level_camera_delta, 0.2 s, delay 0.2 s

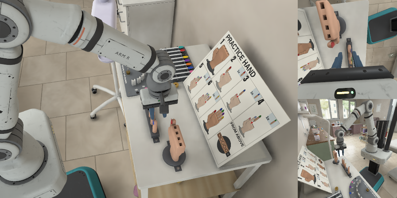R 37 674 470, 1 100 -1, -98 1 -21, 32. Camera 817, 1 78 62, 100 -1 0

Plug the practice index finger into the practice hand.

R491521505500500501500
